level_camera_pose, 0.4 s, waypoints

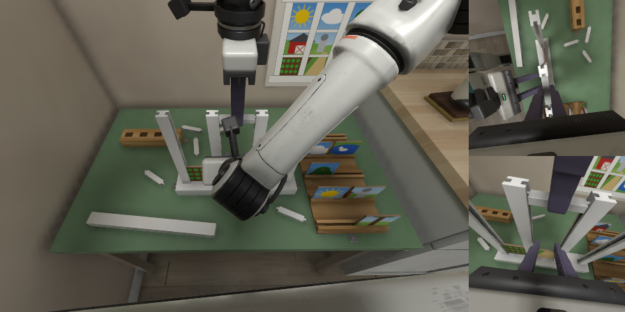R 6 418 309, -1 70 72, 100 0 1, 38. L 6 293 327, -1 100 0, -1 0 100, 17. Base. Head -5 53. Camera 1340, 0 80 60, 100 0 0
R501604327499570572600500501038 L501573332499600500499500600017 B500500500 E500500

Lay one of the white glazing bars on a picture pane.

L501593332500600500499500600000
